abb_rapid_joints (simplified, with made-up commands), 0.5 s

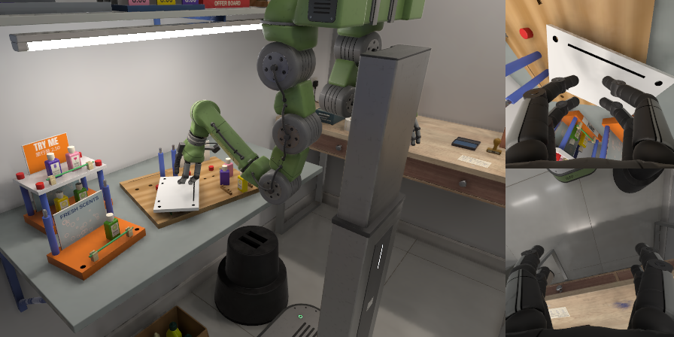R joints 100 -22 81 51 124 143 38, 9 -592 126, 0 0 -100, 97 -24 0, 126, tips 18 -74 147, 18 74 147, -18 74 147, -18 -74 147. L joints 7 -15 16 125 129 133 98, 434 247 110, 37 8 -93, -84 45 -30, 33, tips 18 25 146, 18 -24 146, -18 -24 146, -18 23 146. Torso joints 831. Base. Camera -438 958 677, 57 -70 -44, -77 -64 2
T_ROB_R: MoveAbsJ [100.2,-21.5,80.9,50.8,124.1,142.5,37.8], v10, fine, tool0;
T_ROB_R: g_MoveTo 126.1;
T_ROB_R: Set_thumb [18.4,-73.9,146.7];
T_ROB_R: Set_index [18.4,73.7,146.7];
T_ROB_R: Set_middle [-18.4,73.7,146.7];
T_ROB_R: Set_ring [-18.4,-73.7,146.7];
T_ROB_L: MoveAbsJ [6.7,-14.8,16.4,125.5,129.1,132.6,97.8], v10, fine, tool0;
T_ROB_L: g_MoveTo 32.6;
T_ROB_L: Set_thumb [18.3,25.0,146.4];
T_ROB_L: Set_index [18.4,-23.6,146.2];
T_ROB_L: Set_middle [-18.4,-23.5,146.2];
T_ROB_L: Set_ring [-18.4,23.5,146.3];
Set_torso [831.4];
Set_base [0.0,0.0,0.0];

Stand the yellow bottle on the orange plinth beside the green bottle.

T_ROB_R: MoveAbsJ [100.2,-21.5,80.9,50.7,124.1,142.6,37.8], v10, fine, tool0;
T_ROB_R: Set_middle [-18.4,73.6,146.7];
T_ROB_R: Set_ring [-18.4,-73.6,146.7];
T_ROB_L: MoveAbsJ [-10.4,-23.7,36.6,115.8,106.1,160.6,73.5], v300, fine, tool0;
T_ROB_L: g_MoveTo 34.2;
T_ROB_L: Set_thumb [18.3,24.6,146.0];
T_ROB_L: Set_index [18.4,-25.1,146.4];
T_ROB_L: Set_middle [-18.4,-25.0,146.3];
T_ROB_L: Set_ring [-18.4,25.0,146.4];
Set_base [0.1,-0.1,0.0];
